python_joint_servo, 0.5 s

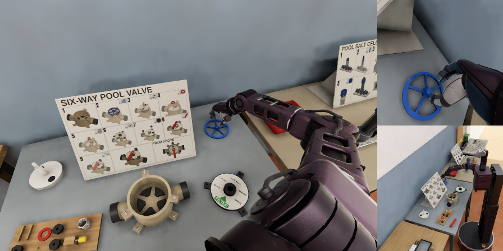R joints 14 69 -27 76 77 -37 -8, 467 -481 874, 0 0 -100, 100 1 0, 34, tips 13 17 104, 20 63 105, 5 64 105, -9 34 55, -18 33 50. Torso joints 735. Base. Camera 113 -52 1454, 53 -40 -75, -61 -79 0
arm.servo_j([0.245, 1.207, -0.475, 1.324, 1.344, -0.647, -0.132])
arm.gripper.move(0.034)
arm.move_thumb(0.013, 0.017, 0.104)
arm.move_index(0.020, 0.063, 0.105)
arm.move_middle(0.005, 0.064, 0.105)
arm.move_ring(-0.009, 0.034, 0.055)
arm.move_little(-0.018, 0.033, 0.050)
torso.move(0.735)
base.move(0.000, 0.000, 0.000)

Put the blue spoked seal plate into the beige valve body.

arm.servo_j([0.248, 1.186, -0.480, 1.301, 1.339, -0.638, -0.148])
arm.gripper.move(0.019)
arm.move_thumb(0.013, 0.031, 0.102)
arm.move_index(0.020, 0.055, 0.104)
arm.move_middle(0.005, 0.055, 0.104)
arm.move_ring(-0.009, 0.034, 0.054)
arm.move_little(-0.017, 0.033, 0.049)
